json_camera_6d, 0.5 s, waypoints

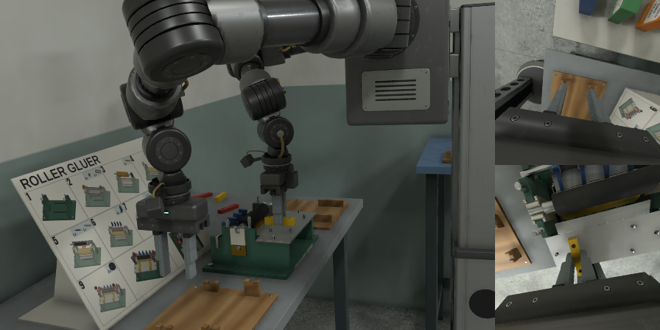R 77 125 1336, 7 97 21, 38 -22 90, 13. L -117 175 952, 6 98 21, -92 -2 38, 38. Base. Camera 527, -7 -97 -21
{"right": {"position": [0.077, 0.125, 1.336], "rotation": [-0.924, -0.021, 0.381, 0.376, -0.223, 0.899], "gripper": 0.013}, "left": {"position": [-0.117, 0.175, 0.952], "rotation": [-0.375, 0.217, -0.901, -0.925, -0.021, 0.380], "gripper": 0.038}, "base": [0.000, 0.000, 0.000]}

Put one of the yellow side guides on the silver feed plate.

{"right": {"position": [0.077, 0.128, 1.338], "rotation": [-0.924, -0.021, 0.382, 0.377, -0.223, 0.899], "gripper": 0.000}, "left": {"position": [-0.117, 0.175, 0.953], "rotation": [-0.375, 0.217, -0.901, -0.925, -0.020, 0.380], "gripper": 0.038}, "base": [0.000, 0.000, 0.000]}
